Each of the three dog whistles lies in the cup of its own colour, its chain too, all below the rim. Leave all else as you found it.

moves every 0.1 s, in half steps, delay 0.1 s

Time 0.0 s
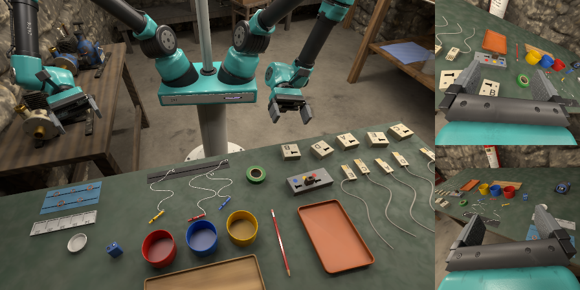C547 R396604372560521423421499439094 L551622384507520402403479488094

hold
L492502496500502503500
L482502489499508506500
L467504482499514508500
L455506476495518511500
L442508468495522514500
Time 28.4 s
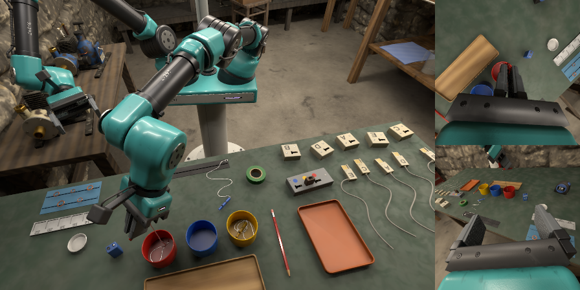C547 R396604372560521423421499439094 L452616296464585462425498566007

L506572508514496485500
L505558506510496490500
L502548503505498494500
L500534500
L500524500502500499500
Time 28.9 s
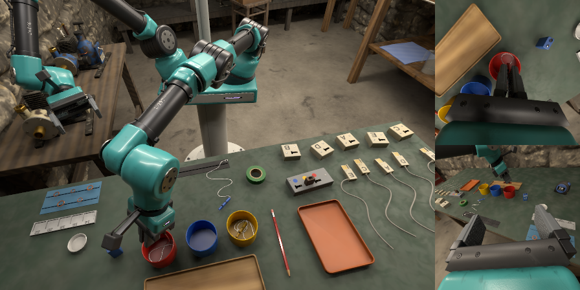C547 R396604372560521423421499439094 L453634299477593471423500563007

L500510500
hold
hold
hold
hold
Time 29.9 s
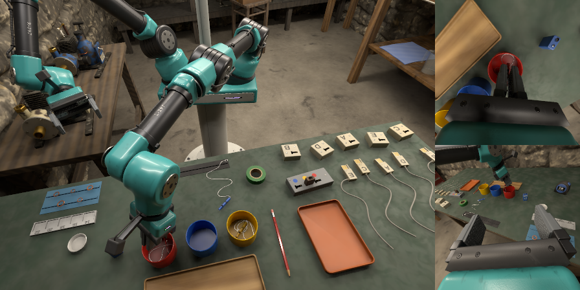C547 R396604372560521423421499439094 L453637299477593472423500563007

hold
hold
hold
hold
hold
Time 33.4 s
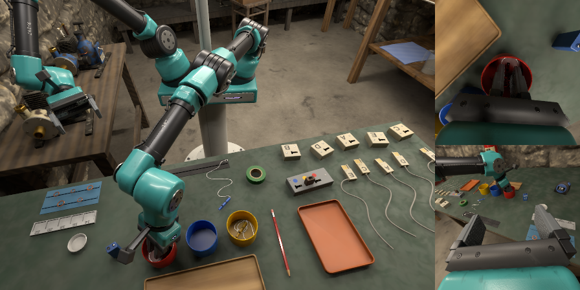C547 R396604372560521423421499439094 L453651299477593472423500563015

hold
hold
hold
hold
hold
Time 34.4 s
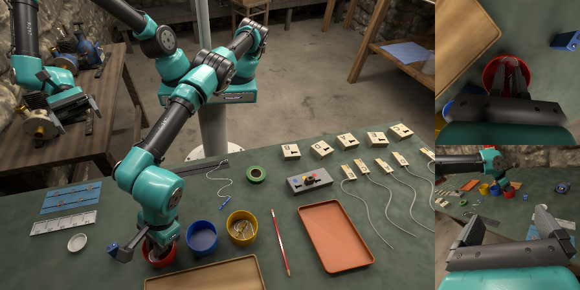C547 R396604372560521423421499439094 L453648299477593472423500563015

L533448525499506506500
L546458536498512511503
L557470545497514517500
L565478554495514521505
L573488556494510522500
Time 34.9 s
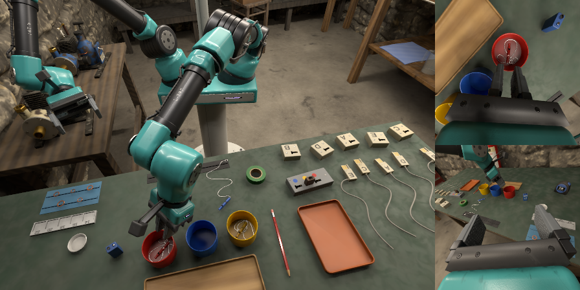C547 R396604372560521423421499439094 L462636307468591472427496569018

L577496558491504519506
L581506560489500515500
L578512559488496514505
L574524557484492509500
L567534550482488503500
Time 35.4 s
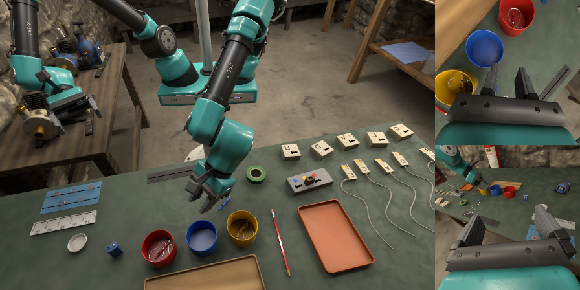C547 R396604372560521423421499439094 L482636323453581464430492571034

L551546539484488499500
L536554526490490497500
L519552513496494498500
L506540505
L501524502
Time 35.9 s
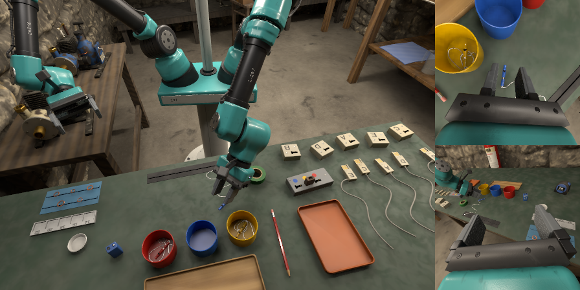C547 R396604372560521423421499439094 L495648332457576451424500565034

hold
hold
hold
hold
hold
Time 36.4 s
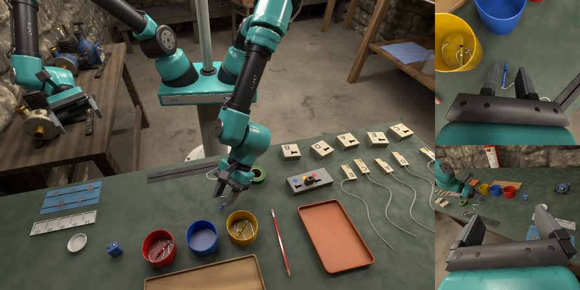C547 R396604372560521423421499439094 L495651333457576451424500565034

hold
hold
hold
hold
L500502500500500500495
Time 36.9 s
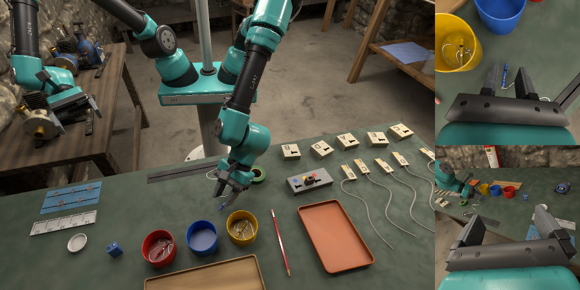C547 R396604372560521423421499439094 L495651333457576451424500565034

L500504500
L502508499499500498493
L500510497
L500512497
L500512500
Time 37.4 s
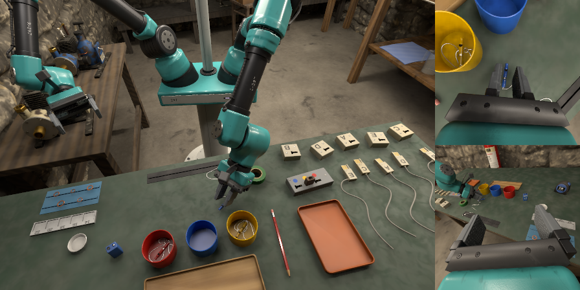C547 R396604372560521423421499439094 L495652332458576451424501565023

L500512500
L500512500500502500500
L500512500500502500497
L500510500
L500500500
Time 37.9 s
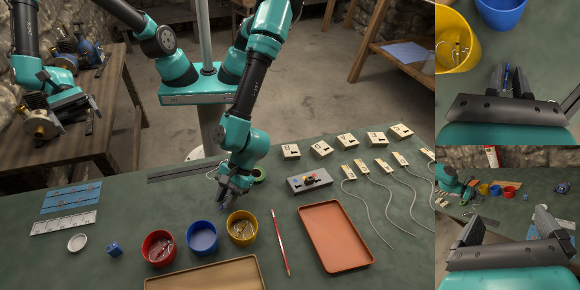C547 R396604372560521423421499439094 L495655332457576451425500566021

hold
hold
hold
hold
hold
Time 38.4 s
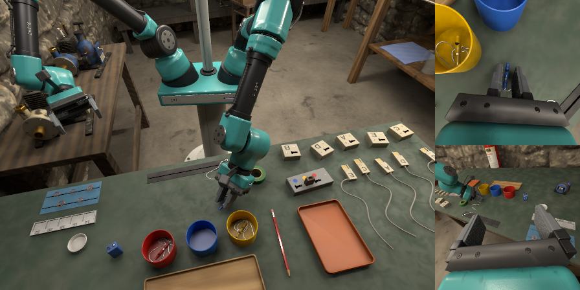C547 R396604372560521423421499439094 L495655332457576451425501566020

L500500500500500500480
hold
hold
hold
hold
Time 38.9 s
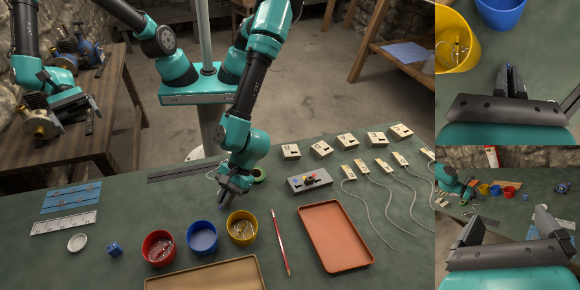C547 R396604372560521423421499439094 L495655332457576451425501566007

hold
hold
hold
hold
hold
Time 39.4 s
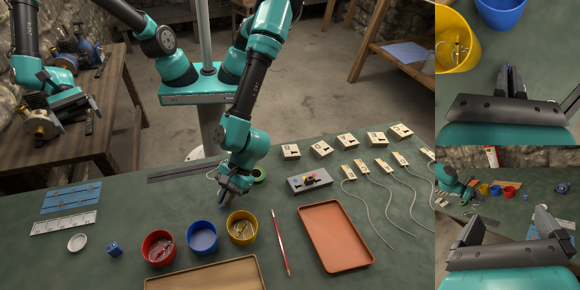C547 R396604372560521423421499439094 L495655332458576451425501566007

hold
hold
hold
hold
hold
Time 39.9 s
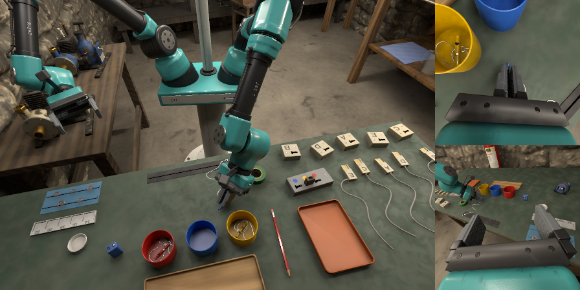C547 R396604372560521423421499439094 L495655332458576451425501566007

L499484506
L498464511501502502500
L500438520
L500420527500504500500
L498408538502506499500
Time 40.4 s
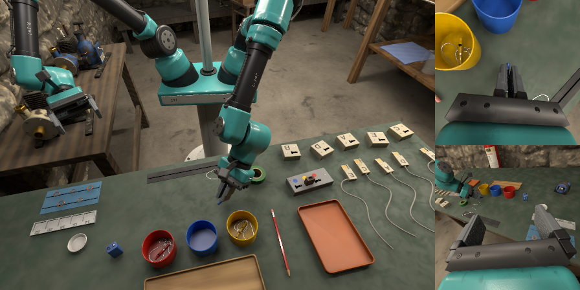C547 R396604372560521423421499439094 L495648335457576451425500566007

L497408544502508499500
L498408548502508499500
L498410551502508499500
L497408554502508499500
L496408552502510499500
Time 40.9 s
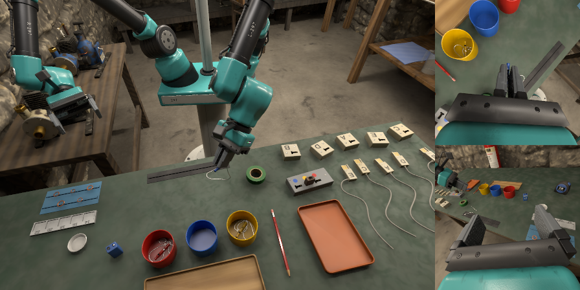C547 R396604372560521423421499439094 L494623347454577455430500571007

L498408551502510499500
L497410547502508499500
L498408541502506499500
L498408534502506499500
L496410518
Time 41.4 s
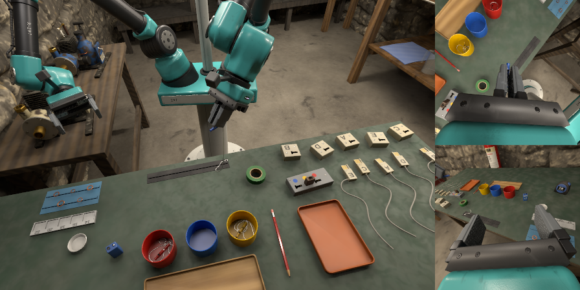C547 R396604372560521423421499439094 L493598360452578459435500576007

L495410504500502500500
L492416486
L489422468
L486432453
L484442445498498501500
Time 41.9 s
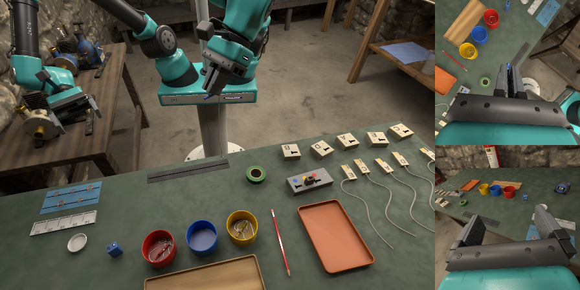C547 R396604372560521423421499439094 L491574359452578460437500577007

L483450433498494504500
L479460424498494504500
L477472415495494504500
L475480409495494504500
L476490406496494505500
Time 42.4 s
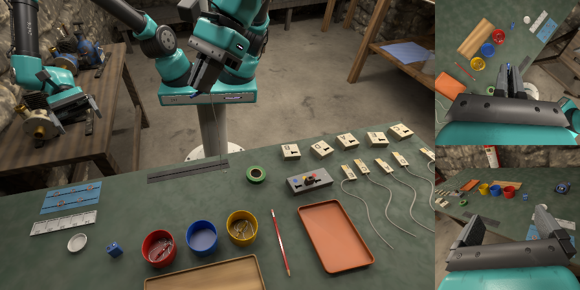C547 R396604372560521422421499439094 L487562341451576457434500575007

L476496406496492505500
L477498411495492504500
L477500415495492504500
L479500421495492504500
L483500433495494504500
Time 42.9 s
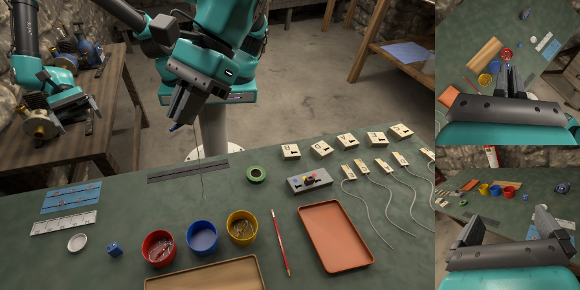C547 R396604372560521422421499439094 L481560316452573452429500571007

L487500445495494504500
L490500453497494502500
L490498463497496502500
L493498473497496502500
L495498484
